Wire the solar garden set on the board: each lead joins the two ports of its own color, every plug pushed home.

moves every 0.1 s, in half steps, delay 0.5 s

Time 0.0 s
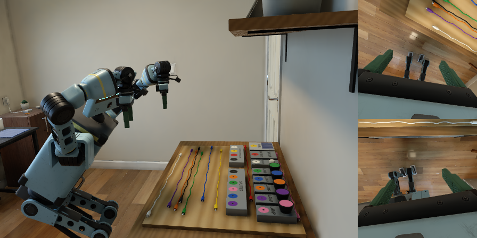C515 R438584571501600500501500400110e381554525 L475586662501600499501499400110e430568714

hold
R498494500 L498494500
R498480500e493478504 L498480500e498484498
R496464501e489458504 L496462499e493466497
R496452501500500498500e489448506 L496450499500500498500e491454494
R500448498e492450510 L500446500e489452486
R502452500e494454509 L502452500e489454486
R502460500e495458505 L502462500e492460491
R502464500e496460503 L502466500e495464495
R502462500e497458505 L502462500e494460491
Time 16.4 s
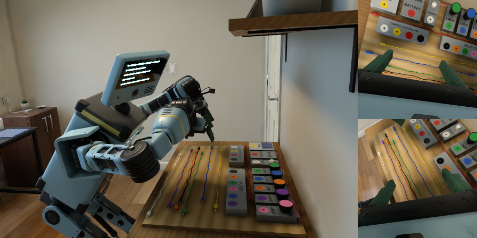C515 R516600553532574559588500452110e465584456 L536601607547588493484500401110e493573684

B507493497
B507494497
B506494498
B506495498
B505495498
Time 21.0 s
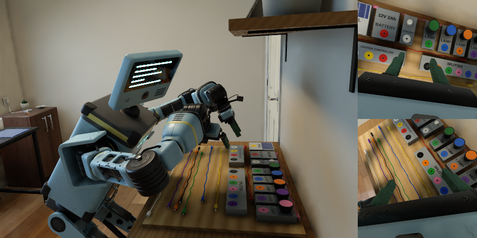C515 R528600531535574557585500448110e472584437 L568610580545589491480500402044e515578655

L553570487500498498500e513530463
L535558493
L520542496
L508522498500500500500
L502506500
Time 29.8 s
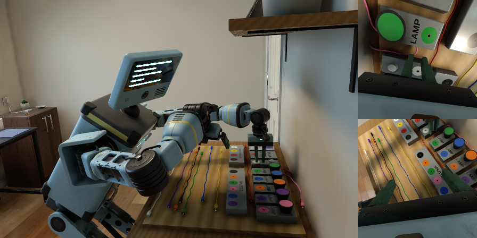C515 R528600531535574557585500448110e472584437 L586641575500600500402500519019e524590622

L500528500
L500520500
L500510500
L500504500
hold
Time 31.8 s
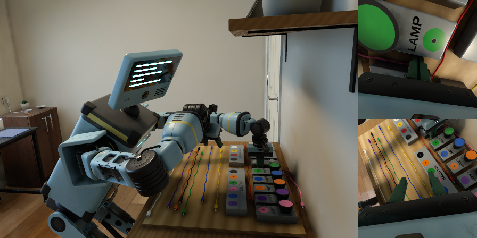C515 R527600531535574557585500448050e472584437 L586653575500600500402500519003e524597623

R481504506 L490406500492500481500e490454551
R481504506 L484406501489502478500e484460562
R481500506 L482400502485502475500e482460565
R481506506 L476410503483502475500e479466567
R483506506 L472410504481502477500e475468566
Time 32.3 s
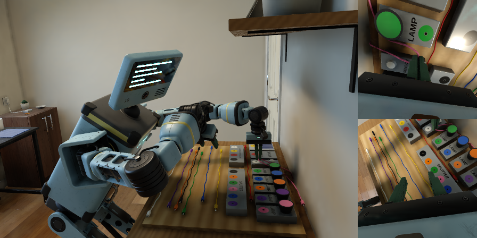C515 R523601533535574557585500448050e471584436 L584636576502600499402502519003e524589625

R483504506 L462414504481504477500
R483504507 L456414505483506475500
R483504507 L453416507483506477500
R481504506 L451418508484506479500
R483504506 L448420506485506487500e472480542
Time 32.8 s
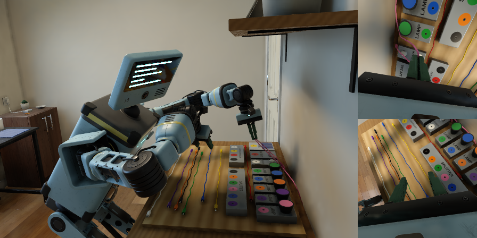C515 R518602534535574557585500448050e470584435 L578608577526595485406529518003e518576645

R481504506 L444422505487506496500e476472525
R483504506 L439424500490506510500e483468507
R483504506 L436428497492506522500e490468492
R483504507 L435428491493506526500e494468483
R483504507 L433430489493506526500e494468481
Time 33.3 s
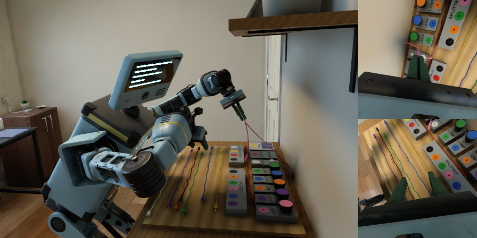C515 R514603536535574557585500448050e469584435 L567587578543585470414549517003e512572657

R481504506500498500500 L430432486493506524500e494466479
R481504506 L429432482491504526500e493468477
R483504506 L429432480491504526500e493464473
R483504506 L431432479493504526500
R483504506 L431432481493504524500
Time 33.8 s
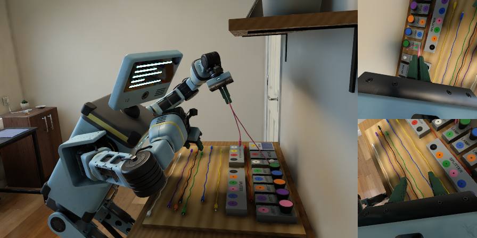C515 R508605538535574557585500448050e469583435 L547565577527588460408536518003e508562658

R485504505 L433436481493502524500
R489502504 L444448485495500525500
R493502504 L457460490498500523500
L476478495499500515500
hold
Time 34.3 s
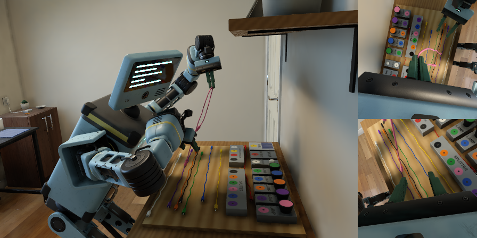C515 R504606539535574557586500448050e469583434 L530548573506588453403517519003e506554652

hold
R500500500
hold
B500501500
B500505500
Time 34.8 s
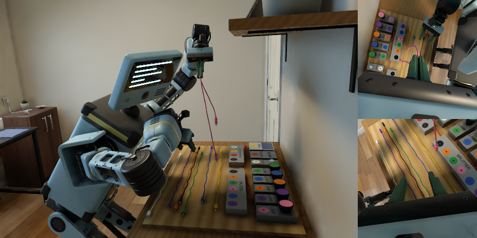C515 R502606540535574557586500448050e469583435 L518538570491586451402500519003e505548645

B500511500
B500517500
B501523500
B501528500
B501531499
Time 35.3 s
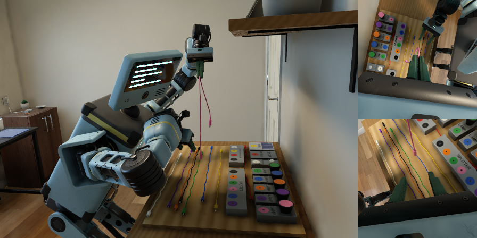C515 R502606540535574557586500448050e469583435 L518538570491586451402500519003e505548645

B501533499
B501535500
B500535500
B500533500
B501530499
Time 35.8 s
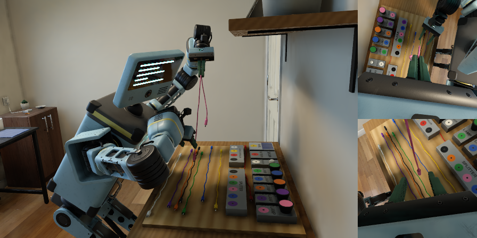C515 R504606552535574557586500448050e471583445 L521538581491587451402500519003e507548655

B501526499
B500522500
B500517500
B500510500
B500504500
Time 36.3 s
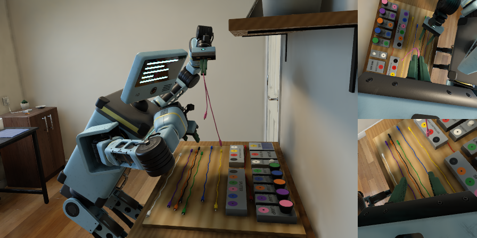C515 R508606570535574557586500448050e475583463 L525538600491586451402500519003e511548673

hold
hold
hold
hold
hold
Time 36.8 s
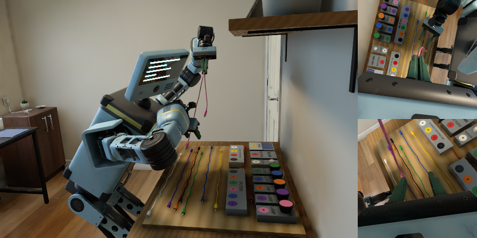C515 R510606579535574557585500448050e477583473 L527538609491586450402500519003e514548683

hold
hold
hold
hold
hold
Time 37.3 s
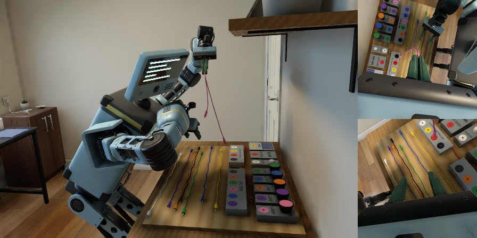C515 R510606579535574557585500448050e477583473 L527538608491586451402500519003e514548683

hold
hold
hold
hold
hold
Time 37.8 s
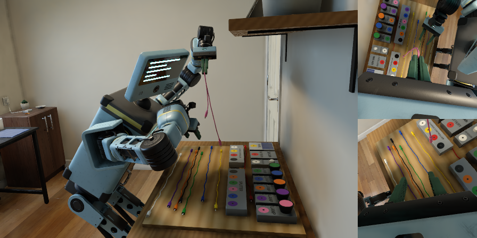C515 R510606579535574557585500448050e477583473 L527538608491586451402500519003e514548683

hold
hold
hold
hold
hold
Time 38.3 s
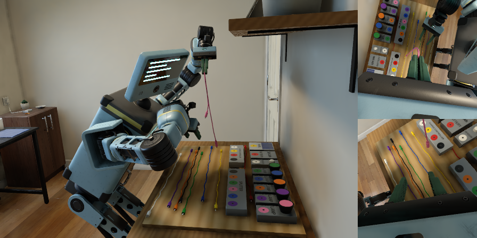C515 R510606579535574557585500448050e477583473 L527538608491586451402500519003e514548683

hold
hold
hold
hold
hold
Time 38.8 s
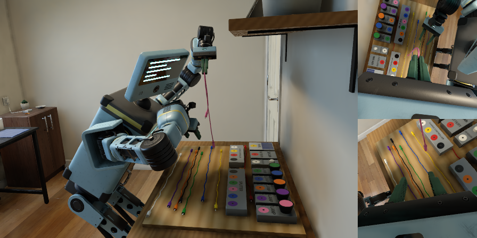C515 R510606579535574557585500448050e477583473 L527538608491586451402500519003e514548683

hold
hold
hold
hold
hold
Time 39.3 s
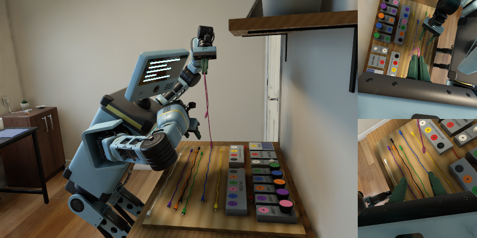C515 R510606579535574557585500448050e477583473 L527538608491586451402500519003e514548683

hold
hold
hold
hold
hold
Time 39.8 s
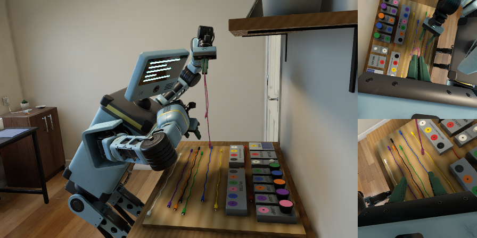C515 R510606579535574557585500448050e477583473 L527538608491586451402500519003e514548683

hold
hold
hold
hold
hold
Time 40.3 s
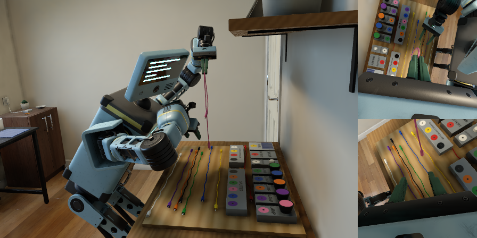C515 R510606579535574557585500448050e477583473 L527538608491586451402500519003e514548683

hold
hold
hold
hold
hold
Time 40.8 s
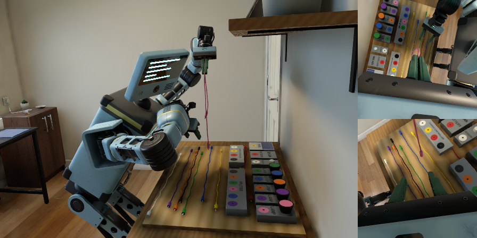C515 R510606579535574557585500448050e477583473 L527538608491586451402500519003e514548683

hold
hold
R505516505
R511534514
R521558522
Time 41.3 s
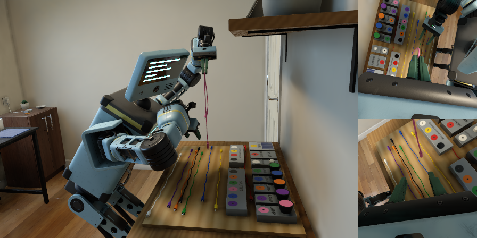C515 R510606579535574557585500448050e477583473 L527538608491586451402500519003e514548683

R529572531
R544566548
R557548562e557524560
R553524559e548508556
R539508543e533500542
R526498529
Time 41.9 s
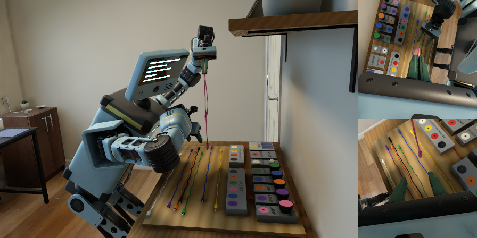C515 R514616582535574557585500448050e482589477 L527538608491586451402500519003e514548683

R518498519
R510498510500498500500
R505500503
hold
hold
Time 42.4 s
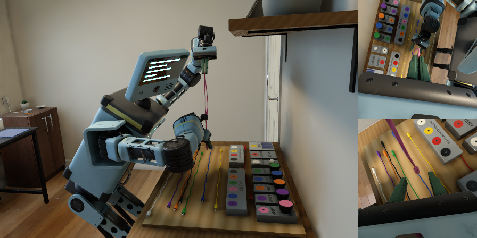C515 R525624595535574557585500448050e493592488 L527538608490586451402500519003e514548683

R498500500500500500460
R500500500500500500460
R500500500500500500460
R500500500500500500472
hold
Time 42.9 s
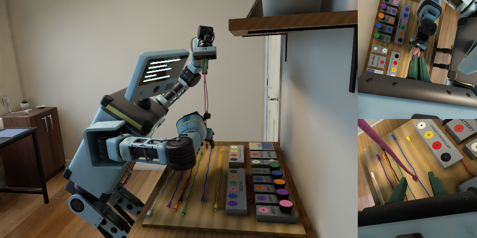C515 R528624598534575557586500449050e495592491 L527538608491586451402500519003e514548683

hold
hold
hold
R500500502498500500500 L503510505
R503500505494500501500 L508528519
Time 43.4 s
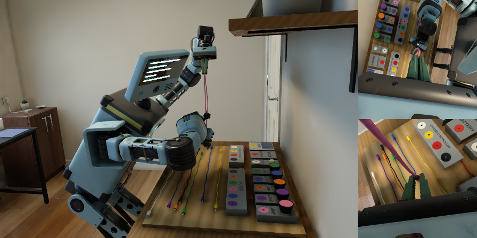C515 R528624598534574557586500449011e495592491 L527538608491586451402500519003e514548683

R508502511487498505500 L513548532
R511504516481496508500 L517564544
R515504522475496509500 L520574549e501552565
R517504523473494509500 L520578551
R517504523471494510500 L518578551
R517504523469494510500 L520578551
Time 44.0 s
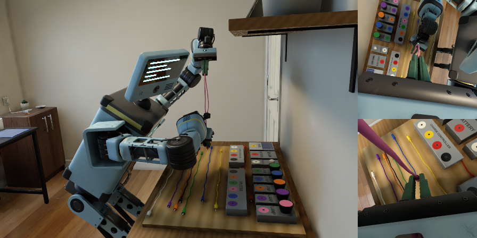C515 R528624598534576556586500449011e495591492 L528541610491587451402500519003e514550686

R515502524469494510500 L521578553
R515502524471496510500 L521578553e478552555
R515502524473496509500 L520578551e474546552
R515502522475496509500 L520578551e471544549
R511502516479496506500 L520578551
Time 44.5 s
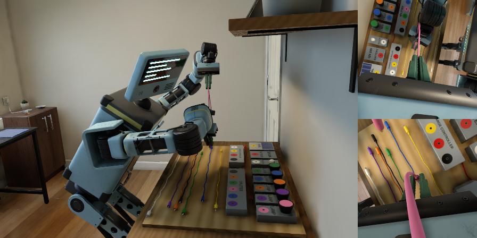C515 R532625604523590536589496454011e503582512 L533562624491586450402500519003e514568705

R508500511485496505500 L520576549
R504500499489498504500 L515560532
R498502480491498504500 L505536507502500500500
R491504457489498504500e496488480 L499524484
R489506433485498505500 L493528467
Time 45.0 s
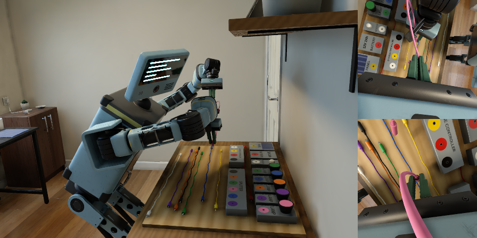C515 R536626611513598513591493460011e506578531 L539584638490586450402500519003e507582719

R486508419483496506500 L492534461
R483510407479496508500 L493540456
R481510404477496509500e490492449 L493542455
R480508402477496509500e488490451 L493542455
R480508402477496509500e486490452 L491542455
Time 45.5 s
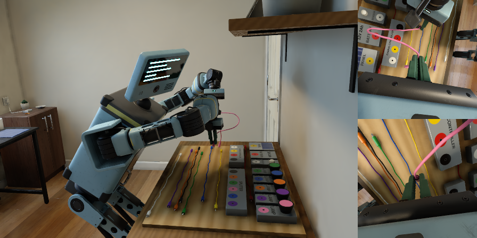C515 R536626605509600501592492463011e505575530 L541596641490587451402500519003e505587722

R482508402475496509500 L491544455
R482508402475496509500 L491546457e515508485
R483508404477496509500e477474458 L493546456e517508484
R483506404477496509500e474468460 L493544456e517512482
R483504404477496509500e476478460 L491544457e519514482
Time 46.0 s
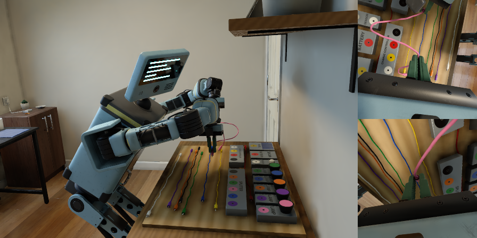C515 R531629580502598482594492468011e502574516 L539608629490587451402500519003e509590718

R482508402478496511500e472474463 L492546459
R482508402477496509500e473476467 L494548458
R481510404477496509500e477490466 L494548460
R481512406477494509500 L492548459
R483518407477494509500 L492548459
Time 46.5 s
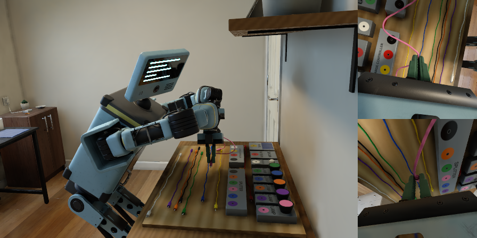C515 R527631556496593463596493473011e498570506 L537619618490587451402500519003e513592714

R483526407477496509500 L494548458
R484532411477496509500e486514472 L494546460
R485538415479496506500e487514474 L494546460
R487544427483496506500 L492546461
R491546443489498504500 L493542463
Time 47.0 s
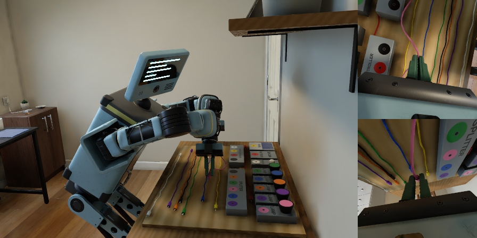C515 R522634529491583444597496478011e491566495 L535632607490587451402500519003e519597707

R492542461493498504500 L496534470
R496534480 L498524480
R499524494 L498516488
hold
hold
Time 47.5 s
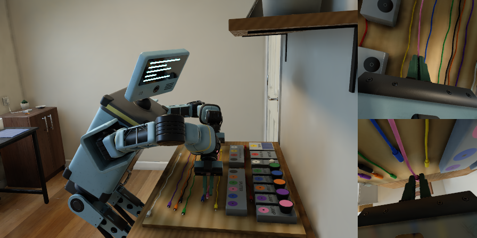C515 R518643506488569429598499482011e487571487 L533645596490587451402500519003e523603699

hold
R498500500500500500512 L500500500500500500521
L500500500
R500500500
hold
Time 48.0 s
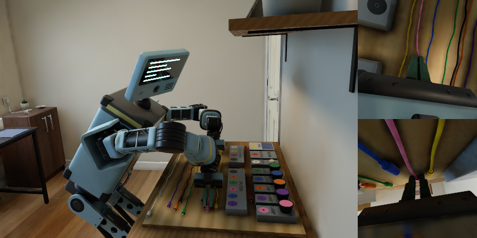C515 R517651500487567427599500483011e487576485 L532651591491587451402500519003e525606694

R500496500 L500494500
R500482500 L500480500e501484504
R500462500 L500462500e502474502
R500436500 L500438500e502468502
R500426500 L500428500e503466495
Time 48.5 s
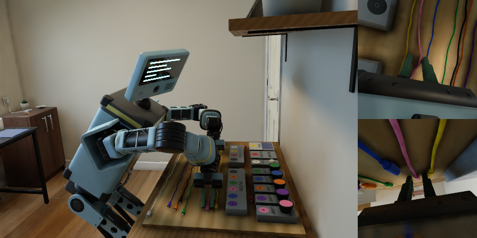C515 R517651500487567427599500483023e487576485 L532651591491587451402500519024e525606694

R502438500 L500438500e502470500
R500462500 L500460500
R500482500 L500482500
hold
L500500500
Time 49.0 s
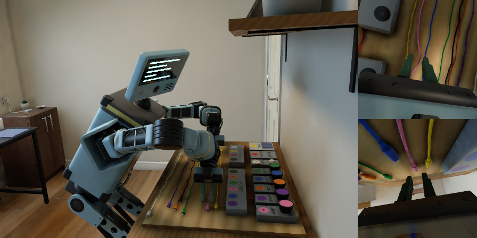C515 R517641500487567427599500483023e483569484 L532640591491587451402500519024e526599694

hold
R504498501500500500477 L503498504500500500477
R511494504504500499500 L513490512504500499500
R522486510508500498500 L524480526512500498500
R536478515510502498500 L539468543520500496500
R547472521512502498500e510486518 L552464557524500495500
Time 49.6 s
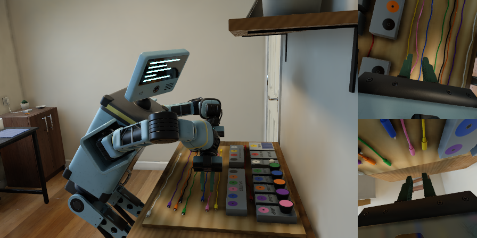C515 R517633500487567427599500483023e482566484 L532633591491587451402500519024e526596694

R554470526516500497500e513488522 L563464571527500494500
R561470531518500496500e515492524 L569468580531500494500
R563480530518500496500e522500528 L573478581531500494500
R567486531516500497500e525502532 L576490583531500494500
R569496531516500497500 L576500585531500494500
